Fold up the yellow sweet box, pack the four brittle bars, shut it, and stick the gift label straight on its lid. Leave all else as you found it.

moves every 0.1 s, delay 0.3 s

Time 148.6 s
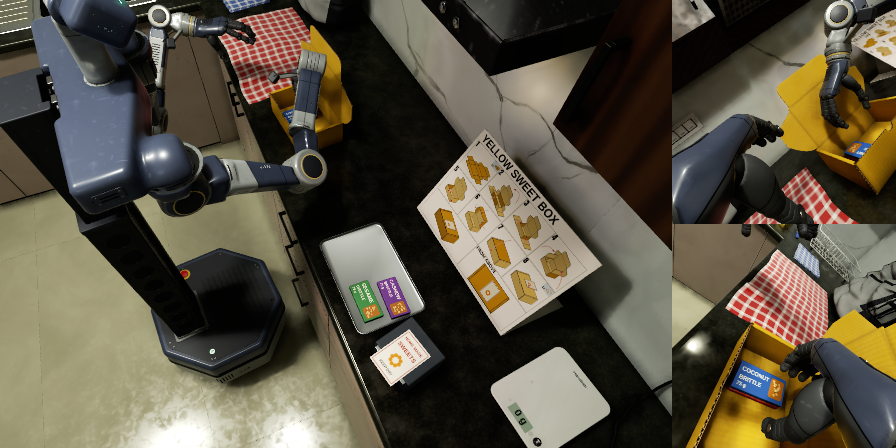C558 R470737517501600500472500596062t515508624i521585625m504585626r488586622l472588609e479709419 L419719553562579500421562500096t515512623i521395624m504394626r487393622l472395602e352746503

R515496458499518500500
R515496458500518500500
R515497458500518500500
R515497458499517500500e496509469
R516498457499516500500e495507469
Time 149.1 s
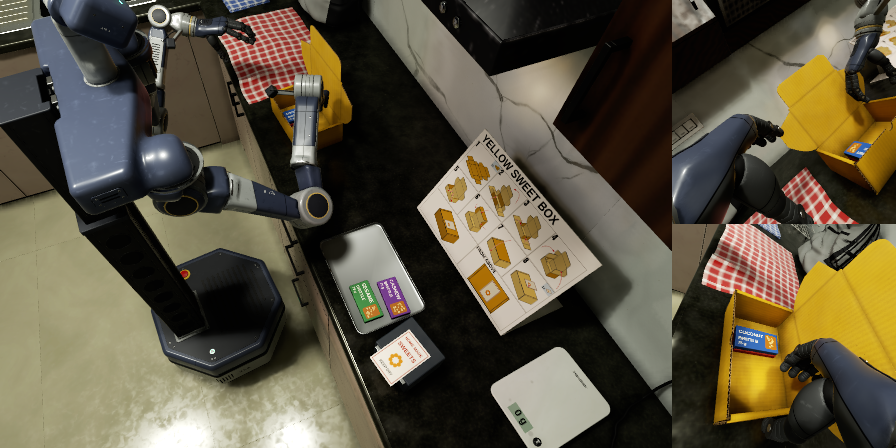C558 R479735495500600500507500600061t515508624i521585625m504585626r488586622l472588609e481717398 L419719553562579500421562500096t515512623i521395624m504394626r487393622l472395602e352746503

R517500455499515500500
R518501453499514500500
R520502452499512500500
R521503451500511500500e483510467
R521503451500511500500e481509468
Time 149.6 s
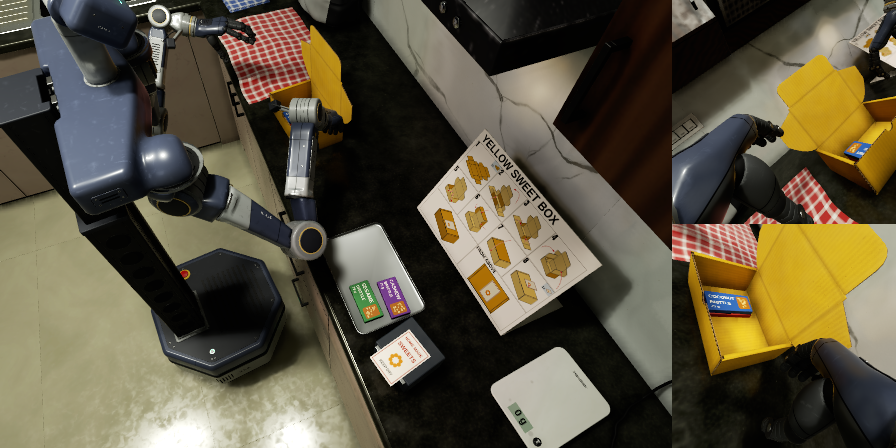C558 R488734472501600501538499592061t515508624i521585625m504585626r488586622l472588609e478723380 L419719553562579500421562500096t515512623i521395624m504394626r487393622l472395602e352746503

R520504450499511501500e479509472
R520504450499511500500e477508475
R520503450500511500500e477508477
R521503451500510500500e478506480
R521504451499510500500e480505482
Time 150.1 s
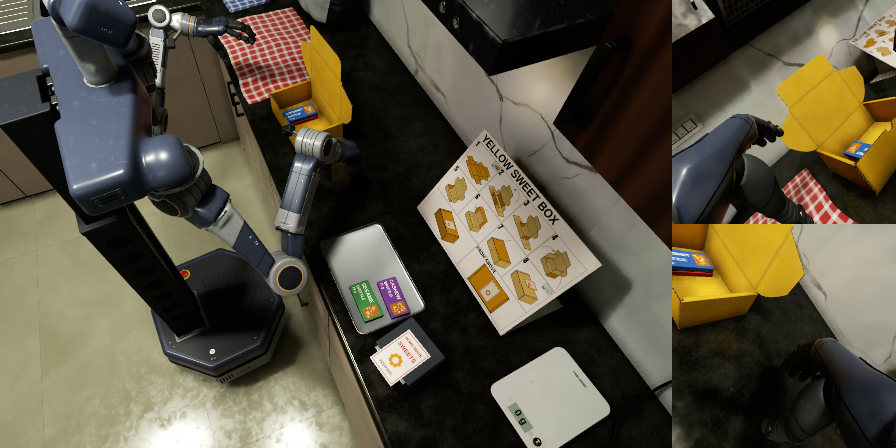C558 R500736445500600500558500581061t515508624i521585625m504585626r488586622l472588609e467730362 L419718553562579500421562500096t515512623i521395624m504394626r487393622l472395602e352746503

R520504450499511500500e481504485
R520504450499511500500e482503486
R521503451500511500500e484501488
R521503451500511500500e487500489
R520503450500511500500e489499490
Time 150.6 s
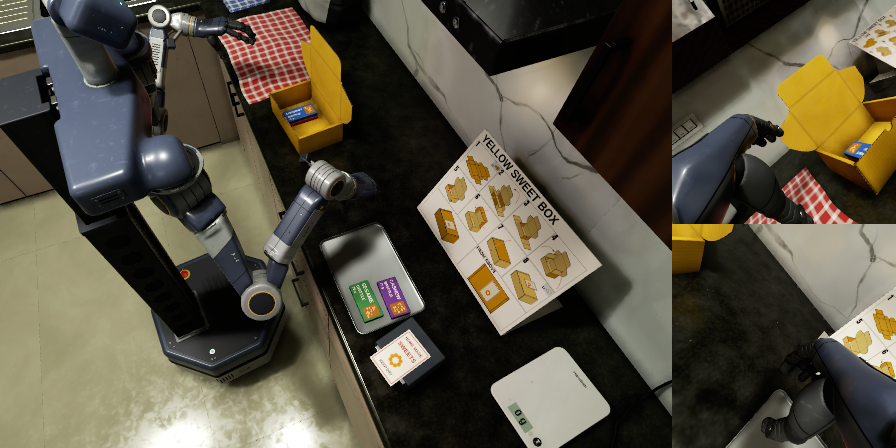C558 R512738419500600500573500568061t515508624i521585625m504585626r488586622l472588609e455733351 L419719553561579500421561500096t515512623i521395624m504394626r487393622l472395602e352746503

R520504450499511500500e491498490
R520504451499511499500e493496491
R520503451500511499500e495495491
R520503451500511500500
R518508458499510500500
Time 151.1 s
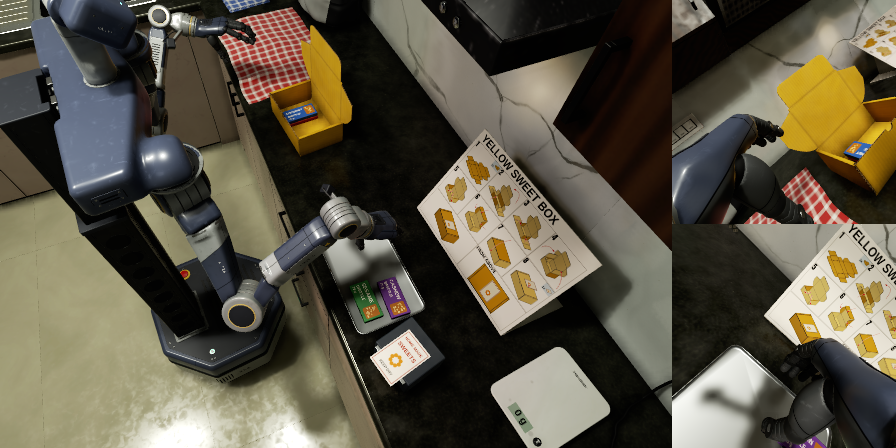C558 R524741391500600500586500551061t515508624i521585625m504585626r488586622l472588609e448733345 L419719553561579500421561500096t515512623i521395624m504394626r487393622l472395602e352746503

R513514468499507499500
R508520480500504499500
R503527491500502500500
R500524498
R499511500
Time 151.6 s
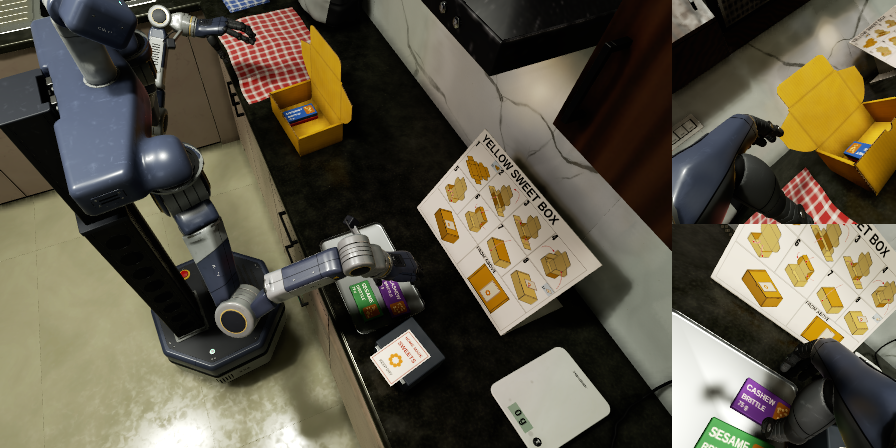C558 R535745368500600500594500535061t515508624i521585625m504585626r488586622l472588609e446732342 L419719553561579500421561500096t515512623i521395624m504394626r487393622l472395602e352746503

hold
R498499500
hold
R500504500500501500500
R501513500500503500500e496503502
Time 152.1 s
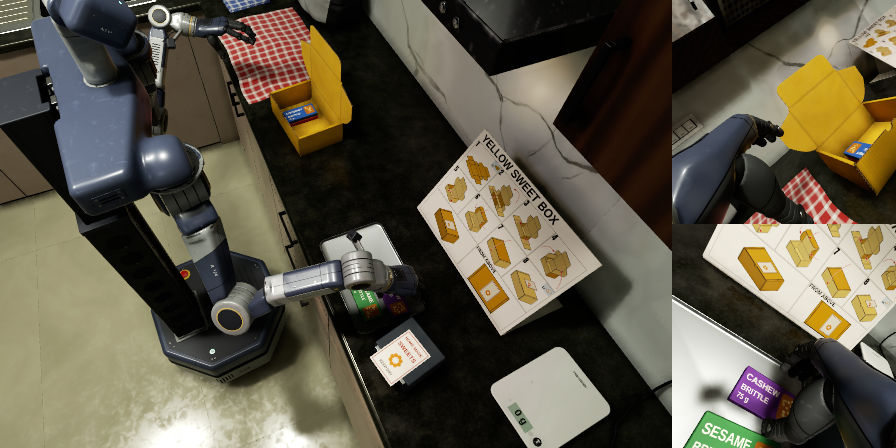C558 R536754366500600500594500533061t515508624i521585625m504585626r488586622l472588609e443735344 L419719553561579500421561500096t515512623i521395624m504394626r487393622l472395602e352746503

R501518500
R500517500
R500512499
R499505499
hold
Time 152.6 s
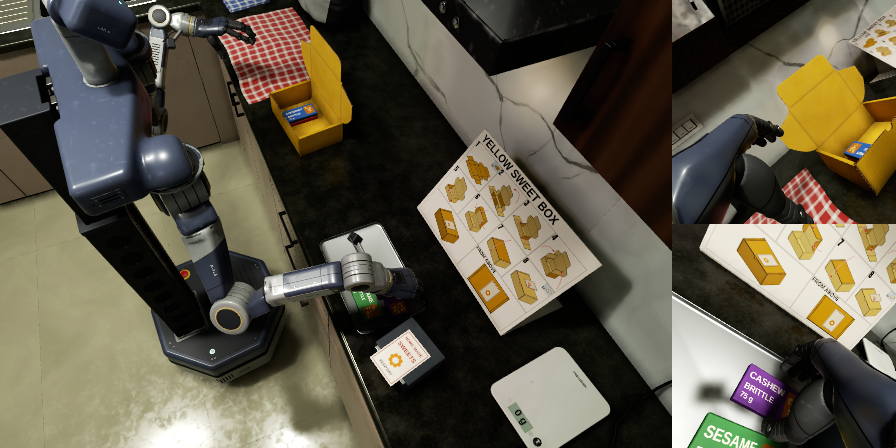C558 R536759366500600500595500531061t515508624i521585625m504585626r488586622l472588609e441736345 L419719553561579500421561500096t515512623i521395624m504394626r487393622l472395602e352746503

hold
Rm500501499
Rt500508500i500492500m500491500r500492500l500492500
Rt500512500i500488500m500488500r500488500l500488500
Rt500511500i500489500m500489500r500488500l500490499
R498499500t500504500i500499500m500501500r500496500l500497500
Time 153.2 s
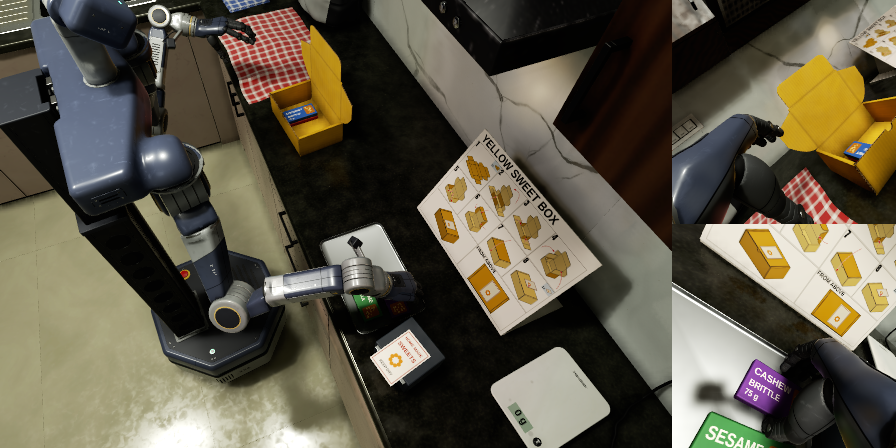C558 R536762366500600500595500531061t515509624i521585625m504585625r488586622l472588609e440737347 L419719553561579500421561500096t515512623i521395624m504394626r487393622l472395602e352746503

Rt500513498i500498499m500501499
Rt501522496i500494499m500499499
Rt500520496i500492498m500496498r500497499
Rt500521496i500487498m500492498l500497500
R498499499t499520496
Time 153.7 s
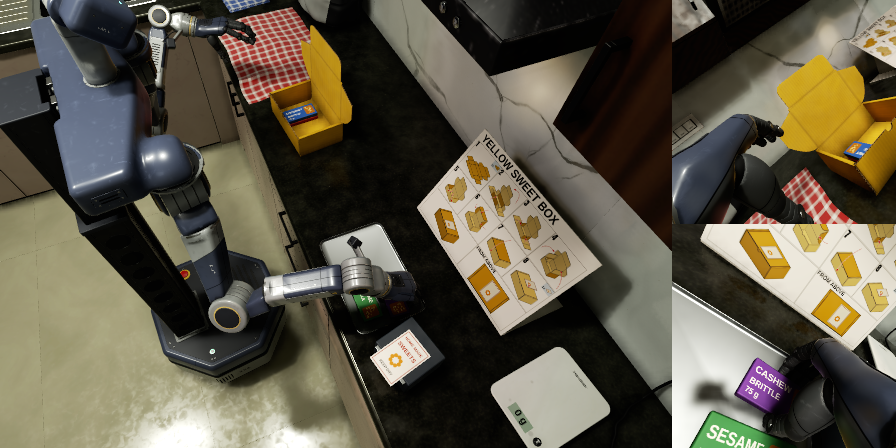C558 R536762366500600500595500531049t516514625i521578625m504578626r488577622l472577610e440738347 L419719553561579500421561500096t515512623i521395624m504394626r487393622l472395602e352746503

Rr500497499
R498494499m501493499
R498484500
R496473506
R491465515
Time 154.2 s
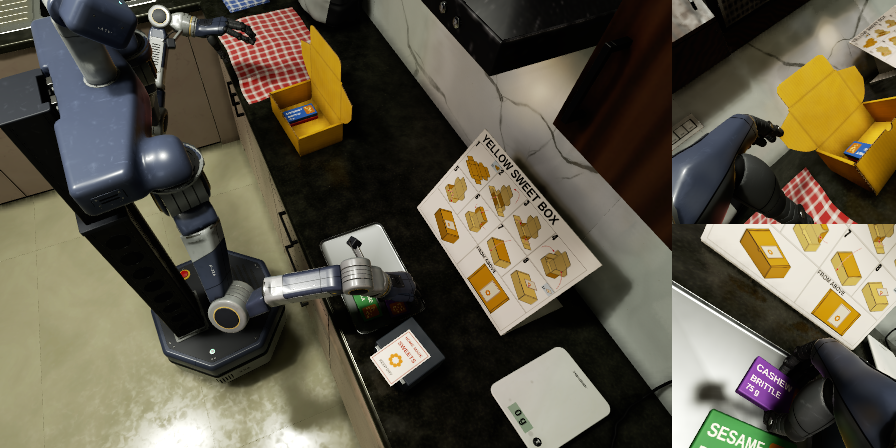C558 R536762366500600500595500531047t516516624i521578625m503578625r487577622l472574610e440738347 L419719553561579500421561500096t515512623i521395624m504394626r487393622l472395602e352746503

R487462523500499500500
R485465529500497500500e511492494
R484473534500493500500e510493496
R482483538500488500500e509496501
R481491541500485500500e508499504
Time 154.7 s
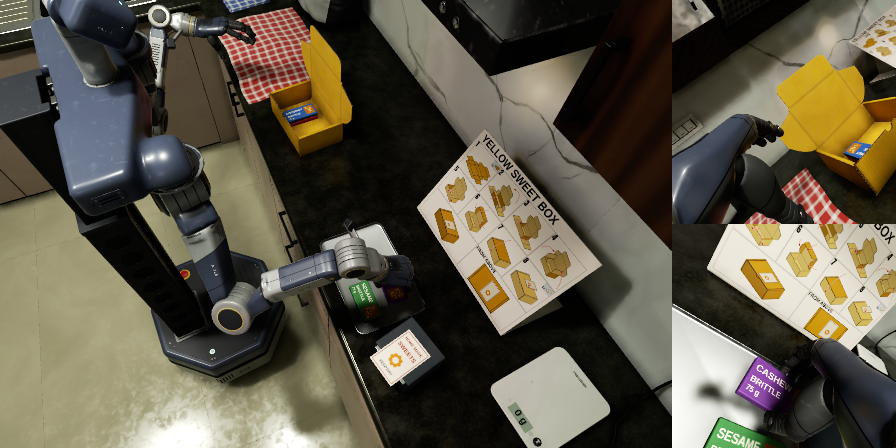C558 R532748371500600500595500531047t516516624i521578625m504578625r487578621l472574610e443735345 L419718553561579500421561500096t515512623i521395624m504394626r487393622l472395602e352746503

R481495542500484500500e508500505
R481496544500483501500e509500505
R481497544501482501500e511498507
R481497543501482500500e512498507
R481496543500483500500
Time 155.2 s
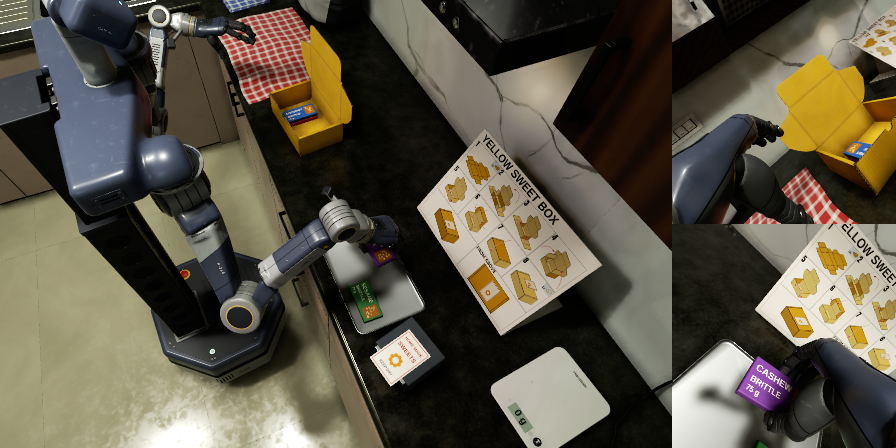C558 R523739392501600499586500551047t516516624i521578625m504578625r487578621l472574610e448733345 L419719553561579500421561500096t515512623i521395624m504394626r487393622l472395602e352746503

R480496544500483500500t498521496r501497500
R480497544501482500500
R481496543501482500500
R481496543500483500500e522491513
R481496543500483500500e523490515
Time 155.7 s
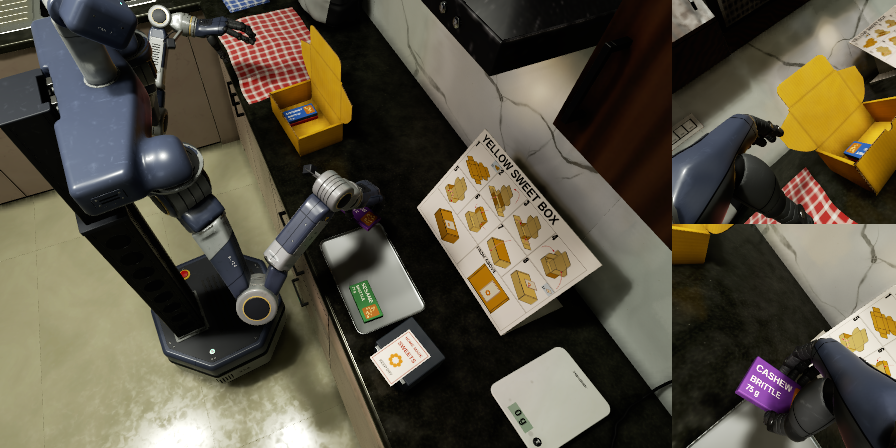C558 R512737417500600499564500577047t515516624i521578625m504578625r488578622l472574610e455732350 L419719553561579500421561500096t515512623i521395624m504394626r487393622l472395602e352746503

R481497543501483500500e522491518
R481497543501483500500
R481496544500482500500
R480496544501482500500t501521496
R481496543501483500500
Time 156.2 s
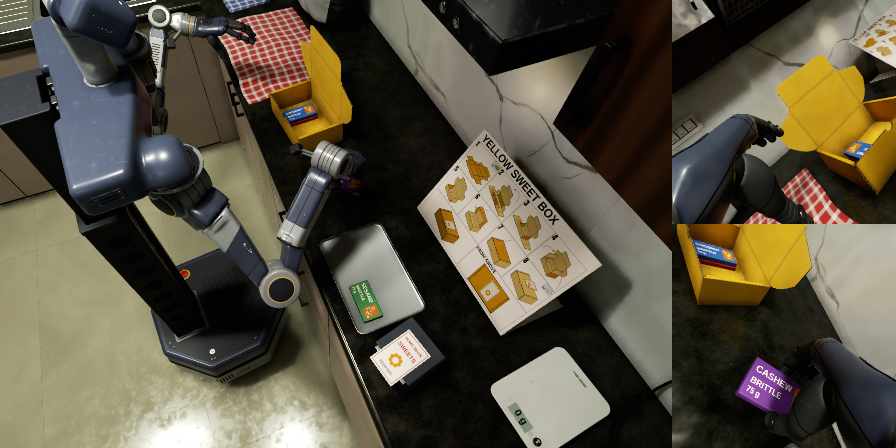C558 R501736441500600499535500594047t514516624i521577625m504578625r488578622l472574610e467728358 L419719553561579500421561500096t515512623i521395624m504394626r487393622l472395602e352746503

R481497543501483500500
R481497544501483500500e517485533
R481498544500483500500e516484535
R482499545500484500500e512485538
R482500546501484500500e508486541
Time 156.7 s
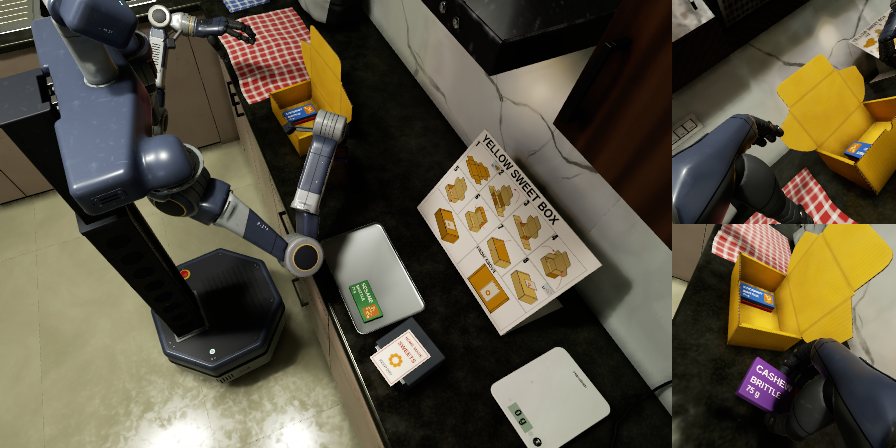C558 R491734465500600500502500600047t515516624i521577625m504578625r488578622l472574610e478722374 L419719553561579500421561500096t515512623i521395624m504394626r487393622l472395602e352746503

R482501546501484499500e505486543
R483503545501485500500e501487544
R484503544501486500500e497486544
R487506539501489500500e494489538
R492512532e493494530
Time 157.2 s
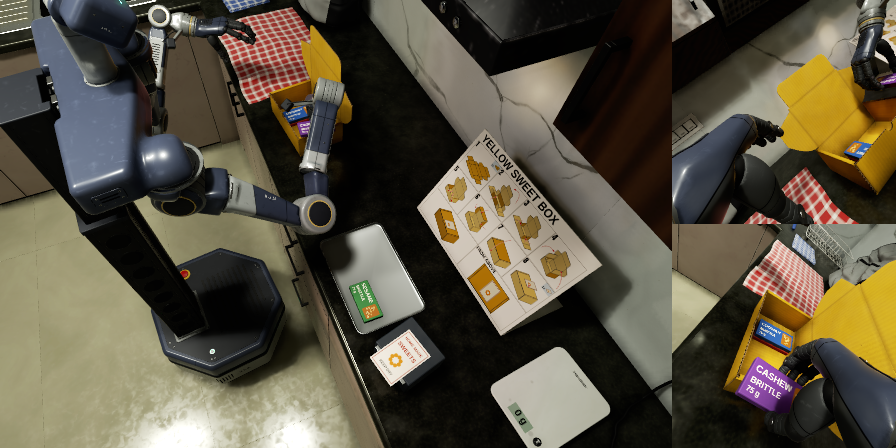C558 R481735491500600499471501596047t515516624i521577625m504578625r488578622l472574610e484713396 L419719553561579500421561500096t515512623i521395624m504394626r487393622l472395602e352746503

R496512520501499500500
R498505508
R500500500
hold
Rt502521496m500493499
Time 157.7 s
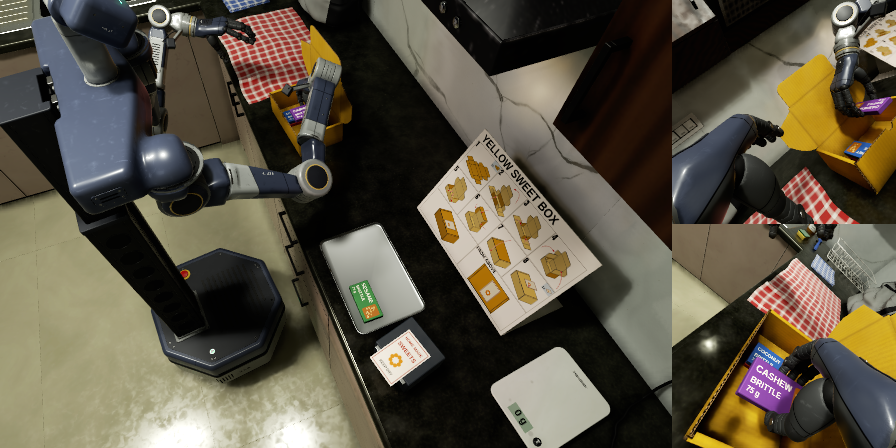C558 R474740510500600499456501590047t515516624i521577625m504578625r488578622l472574610e481708415 L419719554561579500421561499096t515512623i521395624m504394626r487393622l472395602e352746503

hold
hold
R500499498
hold
hold
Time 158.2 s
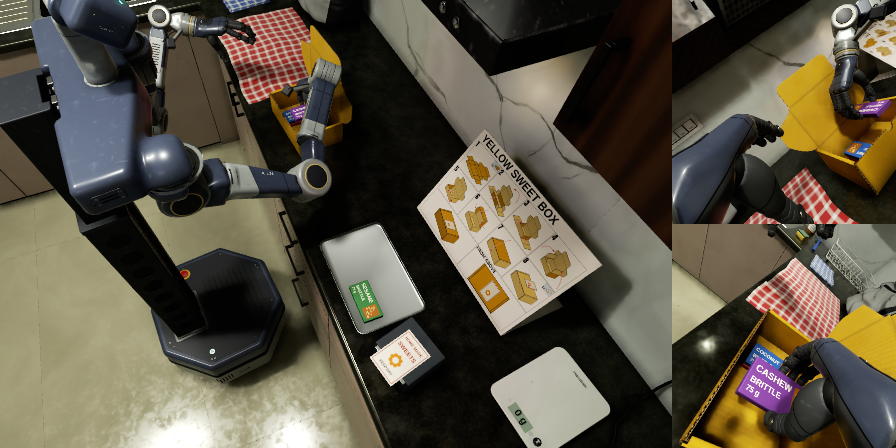C558 R474740511500600500456500590047t516516624i521577625m504578625r488578622l472574610e481709415 L419719553562579500421562500096t515512623i521395624m504394626r487393622l472395602e352746503

hold
R499519498
R499539498
R500548498
R500544499
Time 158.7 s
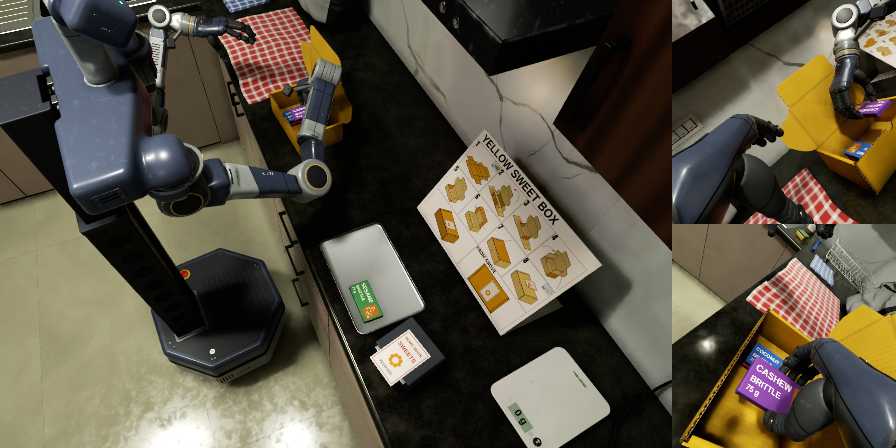C558 R475741511500600500456500590047t516516624i521577625m504578625r488578622l472574610e481709415 L419719553562579500421562500096t515512623i521395624m504394626r487393622l472395602e352746503

R499529498
R499513498
R500504499
R499501499t499521496
hold
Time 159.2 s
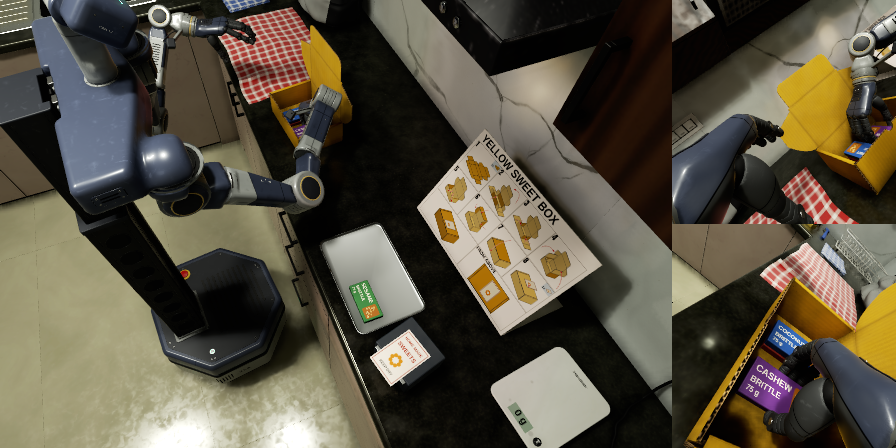C558 R475762511500600500456500590047t516516624i521577625m504578625r488578622l472574610e476718413 L419719553561579500421561500096t515512623i521395624m504394626r487393622l472395602e352746503

hold
Rt499516497i500491499m500495499
Rt500505500i500497500m500498500r500499500
Rt500499500i500501500m500501500r500501500l500501500
Rt500498500i500502500m500502500r500502500l500503500
Rt500498500i500504500m500504500r500504500l500504500
Rt500497500i500504500m500505500r500505500l500505500
Rt500494500i500505500m500507500r500506500l500511500
Rt500496500m500507500
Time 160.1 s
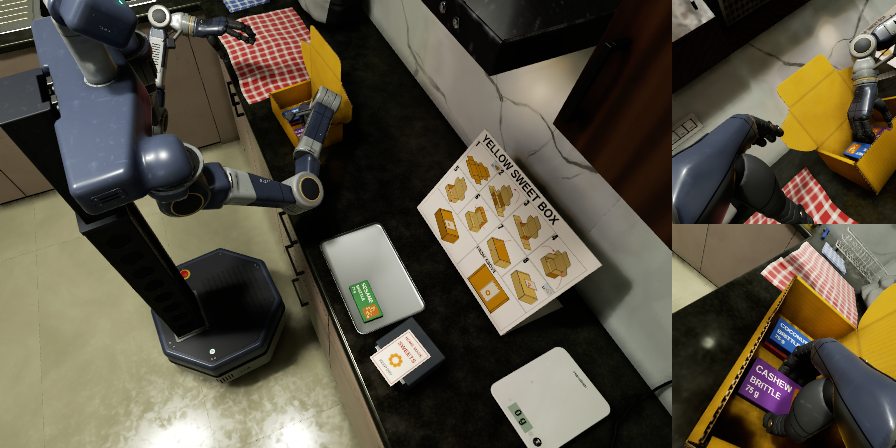C558 R475762511500600500456500590051t516513625i521579625m504579626r488579622l472575610e475719413 L419719553562579500421562500096t515512623i521395624m504394626r487393622l472395602e352746503

Rt499498500
hold
hold
hold
R500498499m500501499
